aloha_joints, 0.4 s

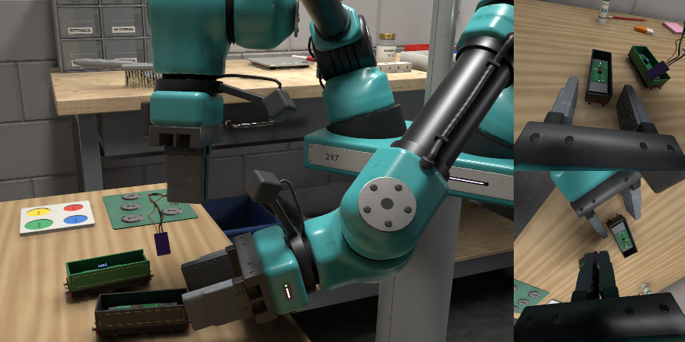R joints -21 63 60 -22 56 -83, 807 -8 130, 16 7 -98, 90 41 18, 5. L joints 1 67 65 97 36 42, 844 33 38, 65 -71 -26, -74 -68 1, 52. Camera 1228 369 329, -79 -54 -30, -56 83 0
[0.015, 1.175, 1.135, 1.694, 0.636, 0.736, 0.56, -0.359, 1.095, 1.042, -0.384, 0.978, -1.454, 0.05]

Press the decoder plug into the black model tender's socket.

[0.008, 1.188, 1.113, 1.689, 0.630, 0.742, 0.56, -0.359, 1.096, 1.042, -0.383, 0.979, -1.455, 0.00]
